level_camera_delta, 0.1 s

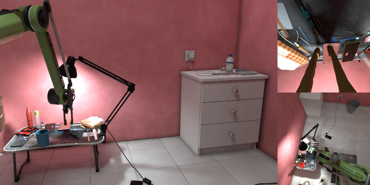R -505 549 1470, -15 93 35, -93 -1 -37, 24. Camera 859, 0 23 97, 100 2 0

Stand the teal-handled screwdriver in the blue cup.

R534490458501482501497
